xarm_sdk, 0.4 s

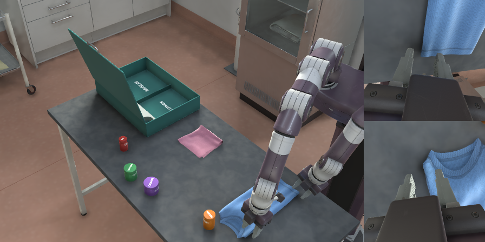R 567 -132 48, 6 -8 -100, -21 -98 6, 38. L 303 -78 47, -7 -34 -94, -19 -92 35, 38. Base. Camera 1388 226 1317, -58 -47 -66, -63 78 0
right.set_servo_cartesian([567.3, -131.6, 48.5, 176.3, -4.4, -11.9])
right.set_gripper_position(345)
left.set_servo_cartesian([302.6, -77.9, 47.4, 159.6, -0.3, -11.7])
left.set_gripper_position(344)
base.move(0.0, 0.0, 0.0)

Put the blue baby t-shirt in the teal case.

right.set_servo_cartesian([563.6, -135.3, 51.6, 176.7, -4.5, -10.4])
right.set_gripper_position(372)
left.set_servo_cartesian([304.3, -77.3, 50.3, 160.4, -0.7, -13.7])
left.set_gripper_position(380)
base.move(0.1, 0.2, 0.0)
